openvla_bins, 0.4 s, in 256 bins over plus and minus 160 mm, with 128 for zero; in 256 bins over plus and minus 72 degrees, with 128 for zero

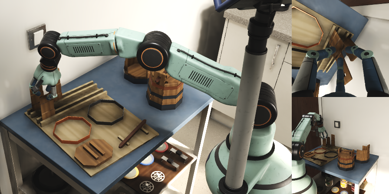R -380 -16 1499, -27 62 74, -64 -69 34, 29, tips 0 -22 147, 20 12 147, -20 11 147. Base. Camera 1079, 7 -79 -61

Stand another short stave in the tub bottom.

125 138 137 128 128 128 0 128 139 122 114 120 119 141 120 119 128 128 128
